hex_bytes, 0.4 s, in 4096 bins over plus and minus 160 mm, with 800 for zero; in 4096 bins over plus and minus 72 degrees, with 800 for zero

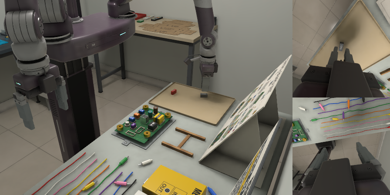R -264 362 560, 0 100 1, -57 1 -82, 94. L 254 550 1049, 1 100 0, -7 0 -100, 24. Base. Camera 606, -1 50 87, 100 2 0

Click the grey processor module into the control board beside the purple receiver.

8008008008008008000008007F6965800800800BF8800800800
